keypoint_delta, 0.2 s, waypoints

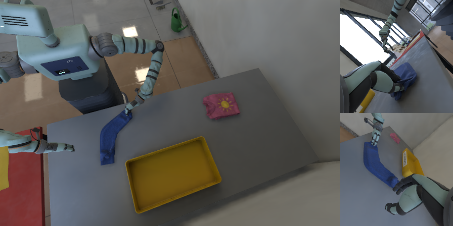R -508 865 148, 1 100 0, 100 -1 -3, 34, tips 12 16 104, 18 62 105, 4 63 105. L -239 976 402, -36 86 -37, 59 52 62, 0, tips 12 -31 106, 18 -43 106, 3 -43 106. Base. Camera 998, 4 92 39, 100 -4 0

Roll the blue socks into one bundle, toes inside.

R500500500495500500504500500t500500500i500499500m500500500 L494491494509507511508509510t502478491i498515494m501508496 B500500500
